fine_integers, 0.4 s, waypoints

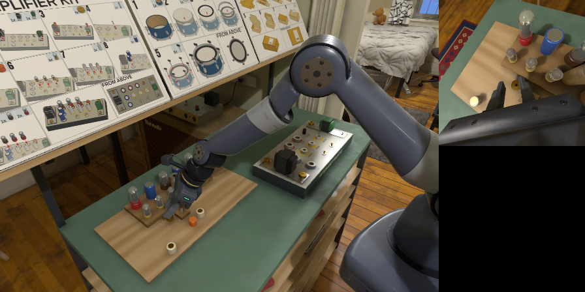R 550 416 57, 27 50 -83, 87 -49 -1, 30. Base. Camera -27 611 647, 71 -46 -54, -56 -83 -2
55014,41634,5704,-23665,-13810,-7261,3033,0,0,0

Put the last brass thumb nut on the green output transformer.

55460,41520,5330,-23627,-13876,-7293,3031,41,56,-2
